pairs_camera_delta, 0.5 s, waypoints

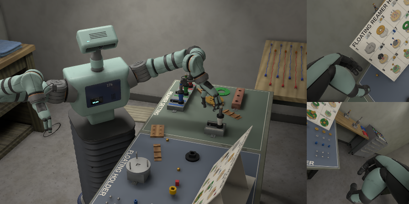R -405 110 1357, 3 87 49, 43 43 -79, 14, tips 14 21 91, 14 58 92, 5 36 62. L 244 21 1515, 2 87 49, -82 -26 50, 35, tips 13 -16 104, 20 -63 105, 5 -63 105. Base. Camera 1952, -3 -87 -49

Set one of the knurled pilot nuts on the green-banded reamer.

R: position x=+0 y=+0 z=+0 rotation rx=-0.1 ry=+0.0 rz=+0.0 grip=+1 thumb thumb_x=+0 thumb_y=-1 thumb_z=+0 index index_x=+0 index_y=+0 index_z=+0 middle middle_x=+0 middle_y=+0 middle_z=+0 | L: position x=+106 y=+36 z=-32 rotation rx=+0.1 ry=+11.3 rz=+5.8 grip=-15 thumb thumb_x=+1 thumb_y=-8 thumb_z=-1 index index_x=-1 index_y=+5 index_z=-1 middle middle_x=+0 middle_y=+5 middle_z=-1 | base forward=+0 left=+0 turn_left=+0.0
